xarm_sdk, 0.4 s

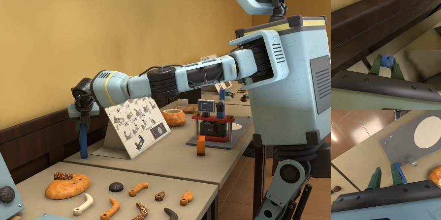R 382 -398 1059, 1 1 -100, -1 100 1, 27. L 604 540 975, 50 -30 -82, -52 -85 0, 25. Base. Camera -554 1495 1376, 60 -77 -22, -79 -61 -2
right.set_servo_cartesian([381.8, -398.4, 1059.2, 179.7, 0.8, -179.5])
right.set_gripper_position(212)
left.set_servo_cartesian([603.5, 540.3, 975.2, -179.8, -35.3, -31.5])
left.set_gripper_position(197)
base.move(0.0, 0.0, 0.0)

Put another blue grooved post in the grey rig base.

right.set_servo_cartesian([381.9, -398.6, 1059.1, 179.7, 0.8, -179.5])
left.set_servo_cartesian([603.5, 540.2, 994.1, -179.7, -35.3, -31.5])
left.set_gripper_position(0)
base.move(0.0, -0.1, 0.0)
